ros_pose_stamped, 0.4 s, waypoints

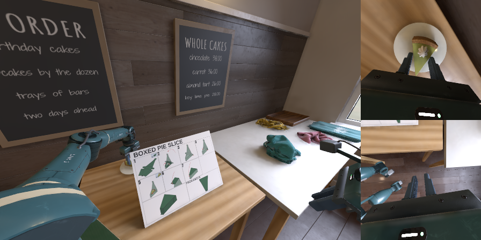R 464 -144 271, 25 28 -93, 92 -37 14, 18. L 462 630 45, -2 0 -100, 100 6 -2, 41. Base. Head 32 23. Camera 108 49 581, 78 49 -39, 53 -85 0
right_pose: {position: {x: 0.4638, y: -0.1441, z: 0.2709}, orientation: {x: -0.806, y: -0.561, z: -0.185, w: 0.044}}
right_gripper: {position: 0.0183}
left_pose: {position: {x: 0.4617, y: 0.6301, z: 0.0451}, orientation: {x: -0.684, y: -0.729, z: 0.007, w: 0.007}}
left_gripper: {position: 0.0410}
base: {forward: 0.0000, left: 0.0000, turn_left: 0.000}
head: {pan: 0.555, tilt: 0.400}

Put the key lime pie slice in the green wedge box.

right_pose: {position: {x: 0.4638, y: -0.1441, z: 0.2708}, orientation: {x: -0.806, y: -0.561, z: -0.185, w: 0.044}}
left_pose: {position: {x: 0.4616, y: 0.6301, z: 0.0481}, orientation: {x: -0.685, y: -0.728, z: 0.007, w: 0.008}}
left_gripper: {position: 0.0394}
base: {forward: 0.0000, left: -0.0001, turn_left: -0.001}
